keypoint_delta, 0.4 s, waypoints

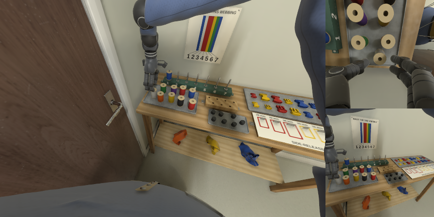R -61 438 571, -1 100 -1, -30 -1 -95, 54, tips 0 -39 176, 15 37 178, -15 38 178. Base. Camera 541, 0 76 65, 100 0 0

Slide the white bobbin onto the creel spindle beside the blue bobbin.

R500532501496499488503499512t500507500i500492500m500492500 B500500500
